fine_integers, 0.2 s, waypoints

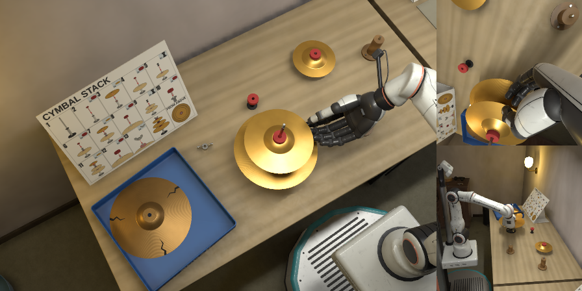R 521 81 199, 34 92 -20, -3 -20 -98, 20, tips 26 66 167, 29 110 179, 6 104 179, -18 102 173, -39 104 155. Camera 253 585 1335, 29 -20 -94, -55 -83 0
52143,8114,19863,-17611,2759,-2837,2038,2608,6560,16700,2918,11033,17896,556,10423,17888,-1768,10157,17284,-3898,10444,15518

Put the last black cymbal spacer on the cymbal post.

51295,5518,20442,-17643,2763,-2729,3809,2226,4104,17505,2978,10427,17781,556,9863,17787,-1770,10026,17246,-3898,10307,15518
